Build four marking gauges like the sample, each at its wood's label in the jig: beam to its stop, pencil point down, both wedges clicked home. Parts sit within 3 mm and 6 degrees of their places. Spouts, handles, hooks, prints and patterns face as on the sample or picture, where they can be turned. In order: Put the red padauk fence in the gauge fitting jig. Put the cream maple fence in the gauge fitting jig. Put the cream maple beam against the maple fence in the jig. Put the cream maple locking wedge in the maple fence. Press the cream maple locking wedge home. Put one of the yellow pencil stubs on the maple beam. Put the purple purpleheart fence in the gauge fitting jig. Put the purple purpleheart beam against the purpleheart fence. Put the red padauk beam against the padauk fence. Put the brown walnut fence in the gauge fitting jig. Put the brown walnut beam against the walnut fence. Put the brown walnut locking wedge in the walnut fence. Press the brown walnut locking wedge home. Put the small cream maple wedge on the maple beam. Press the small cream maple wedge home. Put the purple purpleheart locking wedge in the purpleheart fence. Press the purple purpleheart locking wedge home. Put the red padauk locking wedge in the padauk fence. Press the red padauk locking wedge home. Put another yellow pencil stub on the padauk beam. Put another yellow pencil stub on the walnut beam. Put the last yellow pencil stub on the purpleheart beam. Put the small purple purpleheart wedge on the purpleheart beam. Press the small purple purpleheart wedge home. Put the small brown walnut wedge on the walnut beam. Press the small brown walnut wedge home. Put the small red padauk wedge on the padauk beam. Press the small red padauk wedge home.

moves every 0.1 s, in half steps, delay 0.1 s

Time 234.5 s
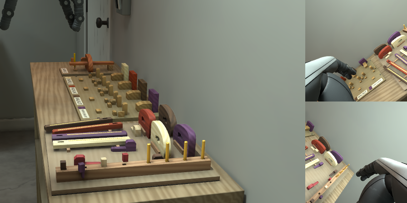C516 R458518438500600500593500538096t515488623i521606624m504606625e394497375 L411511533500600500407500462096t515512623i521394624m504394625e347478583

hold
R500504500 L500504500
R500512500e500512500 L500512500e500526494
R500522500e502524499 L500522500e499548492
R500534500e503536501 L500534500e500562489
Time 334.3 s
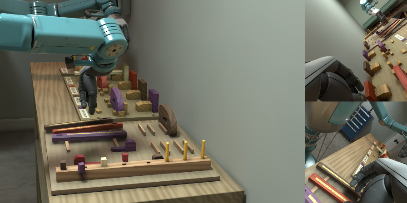C516 R465580507499600505466495594029t515525624i524569625m507569625e418524442 L475564650515596478448526581005t515463624i521444625m504443625e389541684

R473532461496508500500
R486520482
R495506493500502500500
hold
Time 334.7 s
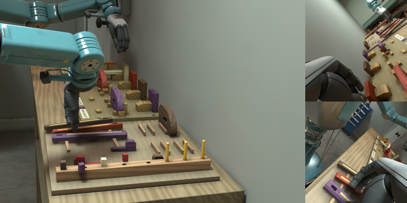C516 R460585500499600503471497596029t515525624i524569625m507569625e412524439 L475564650515596478447526581005t515463624i521444625m504443625e389541684

hold
hold
R501508502
R500516504498502501500
R500528504
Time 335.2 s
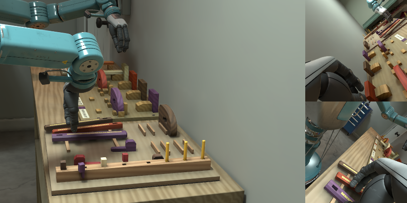C516 R460586500499600503472497596029t515525624i524569625m507569625e412525440 L475564650515596478447526581005t515463624i521444625m504443625e389541684

R501534502
R500532500
R500522500
R500510500
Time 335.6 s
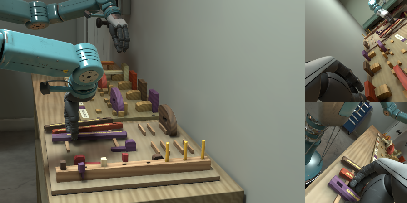C516 R460592501499600503473497596029t515525624i524569625m507568624e414525440 L475564650515596478447526581005t515463624i521444625m504443625e389541684

Rt500502500i500497500m500499501
Rt500504500i500495500m500497501
Rt500504500i500495500
Rt500504500i500495500m500496501
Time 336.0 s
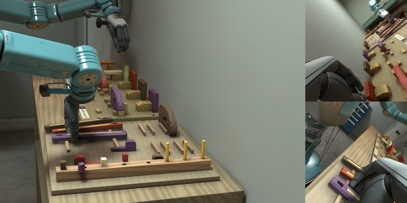C516 R460592501499600504473496596023t515527624i524566625m507566625e414525440 L475564650515596478447526581005t515463624i521444625m504443625e389541684

Rt500504500i500495500m500497501
Ri500495500m500497501
Rt500499500i500494500m500502501
Rt500504499i500498499m500500499
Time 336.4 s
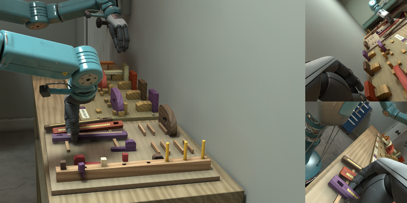C516 R460592501499600503473496596016t516529625i524561626m506561625e414525440 L475564650515596478447526581005t515463624i521444625m504443625e389541684

Rt500510497i499497498m500498499
Rt501516496i499495498m500496499
Rt501515496m500496499
Rt501515496i499494498
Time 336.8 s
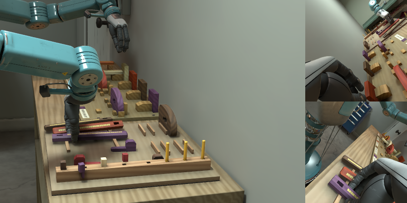C516 R460592500499600503473497596015t515530624i524560625m506560624e414525440 L475564650515596478447526581005t515463624i521444625m504443625e389541684

hold
hold
R498492501 L491498495497502497500
R497474503 L480494489491506495500
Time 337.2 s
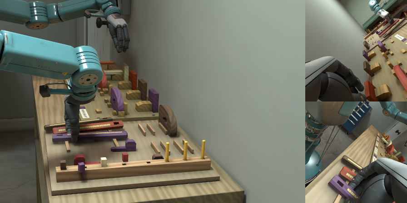C516 R460592500499600503473497596015t515531624i524560625m506560624e413525440 L475564650515596478448527581005t515463624i521444625m504443625e389541684

R492452518 L463490479484512492500
R488444538i499493498m499494498 L448486470478516488500
R478460568501498497500 L440486466475518487500
R472482594 L443486467473518487500
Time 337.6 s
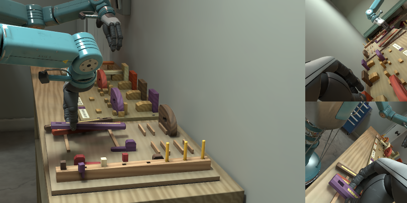C516 R458583506499600502473498596015t515531624i524561625m506561625e414524440 L466562645519592465457540581005t515463624i521444625m504443625e381547687

R467496609 L457488475479516491500
R465500614502498499500e561492531 L473492483487510495500
R464500617501498497500 L488496492492506497500
R465502614 L495500498497502499500
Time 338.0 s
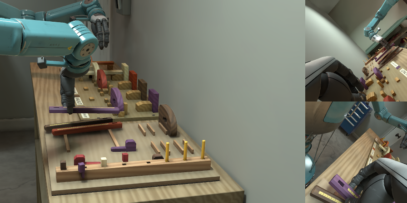C516 R451582528501600503471498596015t515531624i524561625m506561625e426523447 L459559639521585452467552579005t515463624i521444625m504443625e376551688

R466512610504498498500
R470522599504498498500
R477526575e555500555
R485524547e536498539
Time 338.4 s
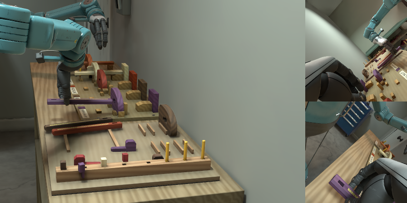C516 R445585550502600503470497595015t515531624i524561625m506561625e440523459 L458559639520585451468553579005t515463624i521444625m504443625e376551688

R494516522
hold
hold
hold
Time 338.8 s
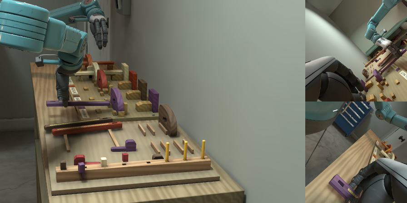C516 R443588554502600504470497595015t515531624i524561625m506561625e443523462 L458559639520585451468553579005t515463624i521444625m504443625e376551688

hold
R507498495505500496500
R512498493508502494500
R516498498507502495500
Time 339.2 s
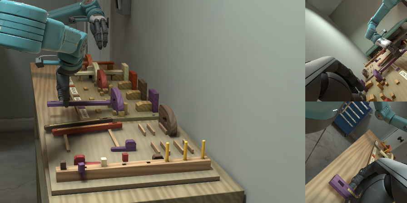C516 R445587554504600507470495595015t515531624i524561625m506561625e441523460 L458559639520585451468553579005t515463624i521444625m504443625e376551688

R519500503
R518500506
R515500505
Rt502513496i498493498m500493497
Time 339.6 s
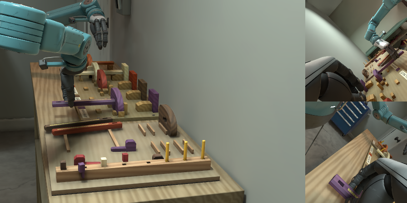C516 R448587554505600508471494595015t515531624i524561625m506561625e442524461 L458559639520585451468553579005t515463624i521444625m504443625e376551688

hold
hold
R507500501
R515500505
R528500510
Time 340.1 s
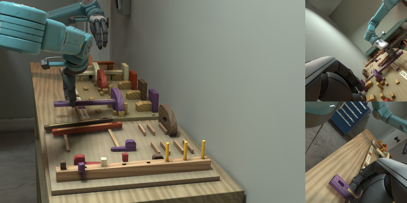C516 R449587555505600508471494595015t515531624i524561625m506561625e442524461 L458559639520585451468553579005t515463624i521444625m504443625e376551688

R540500514
R547500515
R550500516
R550500516
